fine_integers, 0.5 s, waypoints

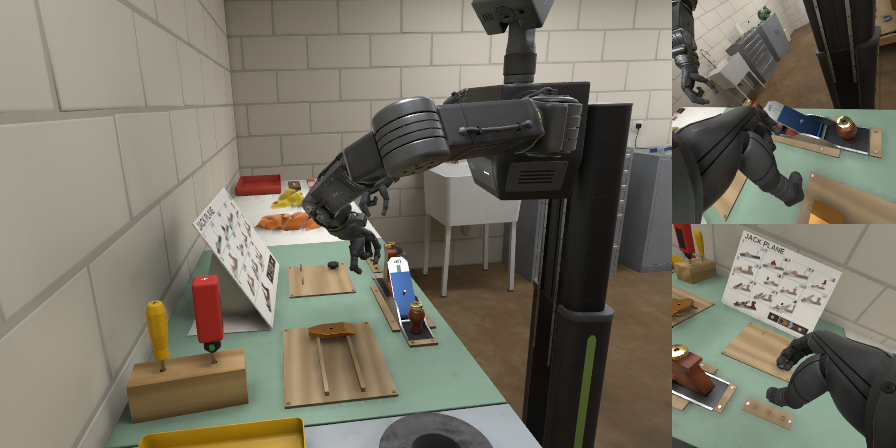R 347 -280 1029, -3 37 -93, 100 8 0, 32, tips 12 17 104, 20 62 105, 5 62 106, -8 34 56, -18 34 49. L 387 93 997, -14 8 -99, 55 83 -1, 38, tips 12 -5 95, 13 -74 96, 5 -37 62, -8 -34 56, -18 -32 50. Base. Camera 421 1017 1357, 4 -96 -27, -100 -3 -3
34730,-27972,102891,-19212,-20905,-3673,3238,1246,1667,10430,1983,6159,10530,506,6170,10557,-843,3419,5551,-1847,3367,4927,38701,9323,99703,-8637,-28570,-554,3750,1228,-518,9526,1286,-7397,9596,499,-3660,6227,-795,-3425,5557,-1816,-3241,4954,0,0,0

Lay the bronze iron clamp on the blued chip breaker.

34723,-27945,102881,-19213,-20908,-3663,3277,1173,1642,10430,1980,6109,10527,503,6156,10555,-843,3422,5564,-1799,3338,4842,45565,13098,96073,199,-31022,-38,3751,1200,-458,9542,1289,-7392,9601,501,-3655,6155,-795,-3426,5571,-1765,-3229,4874,5,-3,1
